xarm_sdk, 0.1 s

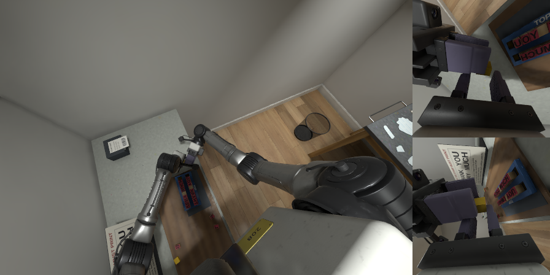R 394 -78 162, -41 86 -29, 12 -27 -96, 23. L 425 -48 171, 12 -27 -96, -42 86 -29, 40. Base. Head -40 69. Camera 203 -36 965, 28 -23 -93, -64 -77 0
right.set_servo_cartesian([393.9, -78.2, 162.2, -107.1, 0.2, 25.2])
right.set_gripper_position(206)
left.set_servo_cartesian([425.5, -47.7, 170.9, -163.0, -0.3, -154.4])
left.set_gripper_position(359)
base.move(0.0, 0.0, 0.0)
head.move(-39.8, 68.7)

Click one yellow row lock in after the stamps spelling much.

right.set_gripper_position(122)
left.set_servo_cartesian([425.8, -47.5, 171.2, -163.0, -0.3, -154.3])
left.set_gripper_position(0)
base.move(0.1, 0.0, 0.0)
